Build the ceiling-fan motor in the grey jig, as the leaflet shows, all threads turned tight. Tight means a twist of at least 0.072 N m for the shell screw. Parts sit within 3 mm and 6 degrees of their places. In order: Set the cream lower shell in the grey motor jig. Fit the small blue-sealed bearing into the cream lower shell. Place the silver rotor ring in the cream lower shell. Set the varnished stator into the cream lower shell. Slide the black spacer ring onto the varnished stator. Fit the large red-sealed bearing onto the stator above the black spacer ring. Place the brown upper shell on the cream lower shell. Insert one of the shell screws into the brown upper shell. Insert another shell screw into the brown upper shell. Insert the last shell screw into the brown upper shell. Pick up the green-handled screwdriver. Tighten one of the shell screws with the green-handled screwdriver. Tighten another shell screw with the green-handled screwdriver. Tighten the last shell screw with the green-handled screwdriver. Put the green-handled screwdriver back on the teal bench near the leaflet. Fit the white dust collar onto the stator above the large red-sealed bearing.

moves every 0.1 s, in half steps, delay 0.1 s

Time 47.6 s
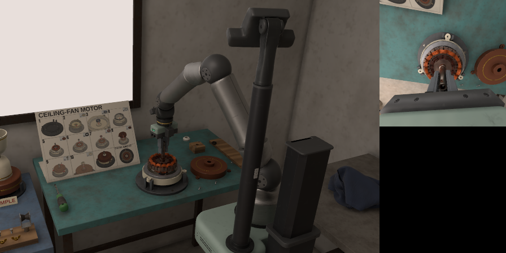C524 R480699627499600500574500568017e523589566

R500494500
R502500499
R502504499
R502504499
R500502500
R500502500
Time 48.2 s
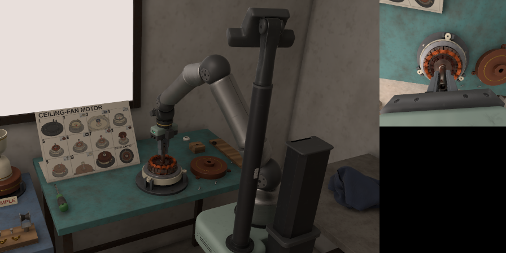C524 R480702627499600500574500568017e522589567

R500504500
R502504499
R499504498
R499504498
R500504500
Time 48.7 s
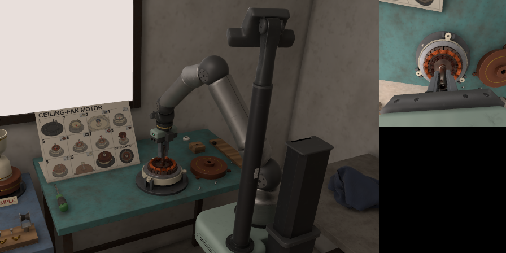C524 R480705627499600500574500568017e521590568

R500502500
R500502500
R500504500
R502502499
hold
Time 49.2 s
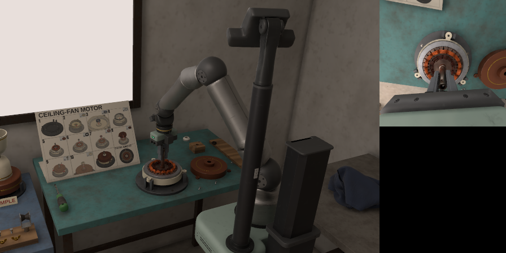C524 R480708627499600500574500568017e519591569

hold
hold
R500502500500500500518
hold
hold
hold
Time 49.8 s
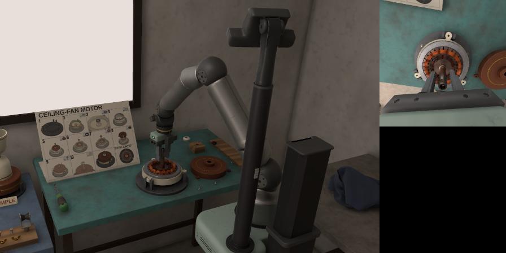C524 R480708627499600501574500568035e519591569

hold
hold
R502478499
R500452500
R500428500
R501416502
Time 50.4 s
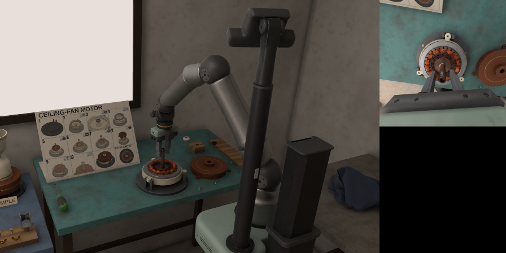C524 R480701627499600501574500568035e521590567

R510414515
R523426533
R542462561501500502500
R561500584e501510536
R570526597503500501500
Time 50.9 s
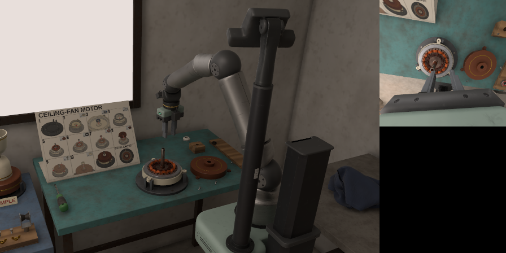C524 R487684637498600501574500568035e530585566

R570536600504500502500
R571540599
R571540599504500502503
R570540597505500504500
R573538598
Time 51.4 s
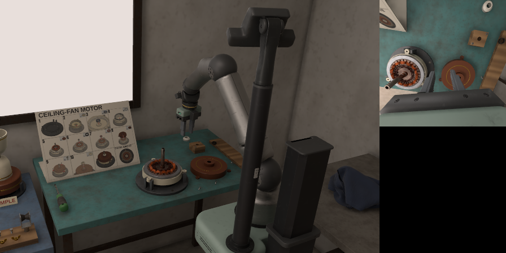C524 R507694664496600504574500568038e529592583

R571540599504502502500
R568540599504500502500
R570538597504500502500e524558573
R573538598504500502500e529564573
R570540597505500504500e536568573
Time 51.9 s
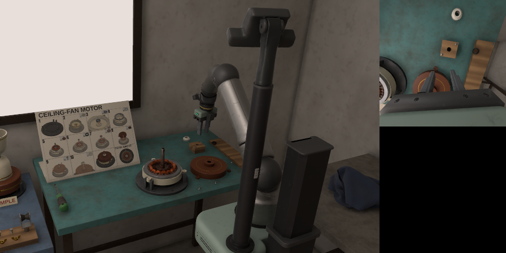C524 R526705691494600506574500567038e535606604

R569538596
R562534586504500502500
R551530574
R534528549
R517528527
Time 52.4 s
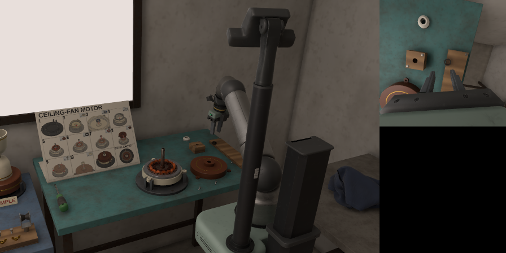C524 R543714714492599508574500568038e546626622

R504516512
R501506504501502502500
hold
hold
hold
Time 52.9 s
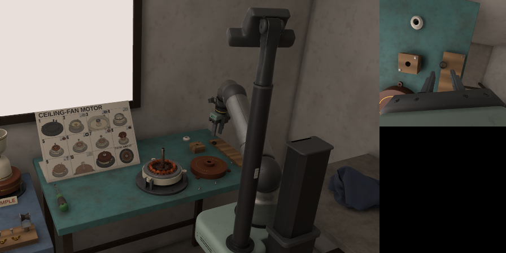C524 R544718717492599509574500567038e548632625

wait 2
R499514503
R497528507502498499500
R496540508
R495542506501498502500
R496540505501500502500
